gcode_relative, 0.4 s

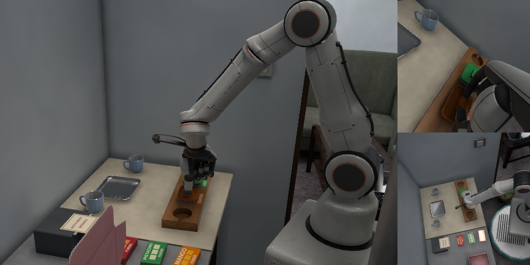R 545 -23 51, -7 12 -99, 45 -88 -14, 15, tips 24 40 155, 25 89 157, 9 64 88, -14 61 80, -31 59 72. Base. Camera -96 914 708, 51 -78 -37, -83 -56 4

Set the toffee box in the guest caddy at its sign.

G91 G1 X0.7 Y0.2 Z1.2 A0.0 B0.0 C0.0 S19.0
M100 (thumb) -0.9 -6.3 1.3
M100 (index) -1.0 7.2 1.3
